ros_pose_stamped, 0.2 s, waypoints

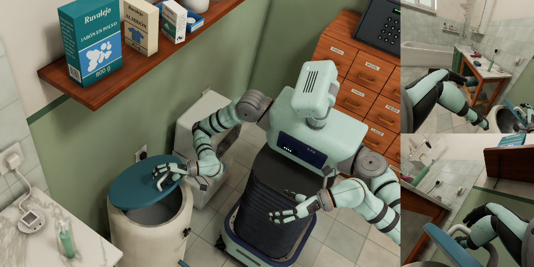R 505 -377 813, 65 -45 -61, 28 -61 74, 33, tips 13 16 105, 18 61 105, 3 61 105. L 485 44 1046, -1 -84 -55, -100 -1 3, 81, tips 13 10 103, 18 -89 104, 3 -89 105. Camera 1175 107 1984, -60 -31 -73, -56 82 11
right_pose: {position: {x: 0.5053, y: -0.3769, z: 0.8126}, orientation: {x: 0.855, y: 0.275, z: 0.269, w: 0.347}}
right_gripper: {position: 0.0327}
right_thumb: {thumb_x: 0.0126, thumb_y: 0.0161, thumb_z: 0.1045}
right_index: {index_x: 0.0177, index_y: 0.0614, index_z: 0.1054}
right_middle: {middle_x: 0.0035, middle_y: 0.0615, middle_z: 0.1055}
left_pose: {position: {x: 0.4851, y: 0.0436, z: 1.0460}, orientation: {x: 0.630, y: -0.613, z: 0.328, w: 0.345}}
left_gripper: {position: 0.0806}
left_thumb: {thumb_x: 0.0127, thumb_y: 0.0103, thumb_z: 0.1033}
left_index: {index_x: 0.0178, index_y: -0.0890, index_z: 0.1043}
left_middle: {middle_x: 0.0034, middle_y: -0.0895, middle_z: 0.1053}

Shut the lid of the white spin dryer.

right_pose: {position: {x: 0.5049, y: -0.3408, z: 0.7326}, orientation: {x: 0.858, y: 0.246, z: 0.243, w: 0.380}}
right_gripper: {position: 0.0328}
right_thumb: {thumb_x: 0.0124, thumb_y: 0.0163, thumb_z: 0.1045}
left_pose: {position: {x: 0.4848, y: 0.0434, z: 1.0463}, orientation: {x: 0.628, y: -0.615, z: 0.329, w: 0.344}}
